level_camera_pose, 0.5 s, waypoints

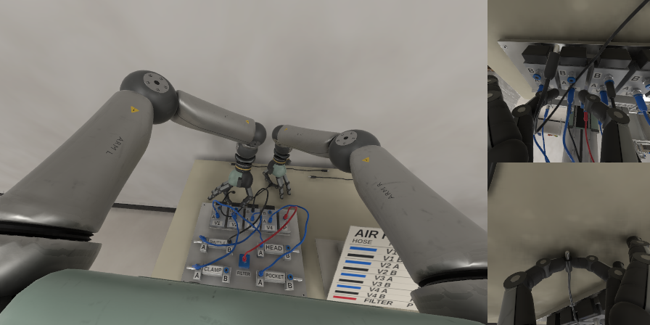R 141 701 450, -12 97 -22, 68 -8 -73, 6, tips 0 -13 128, 23 91 138, 0 10 131, -23 81 144. L -30 599 301, -18 87 -46, 98 10 -19, 29, tips 0 24 145, 23 -102 129, 0 -23 146, -23 -102 129. Base. Head 6 49. Camera 1555, 0 76 65, 100 0 0
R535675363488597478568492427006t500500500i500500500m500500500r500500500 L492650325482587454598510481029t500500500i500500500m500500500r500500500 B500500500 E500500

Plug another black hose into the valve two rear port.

R543666365487597478568492427000t500507496i500489506m500487492r500495502 L492650325482587454598510481030t500501500i500499500 E500499
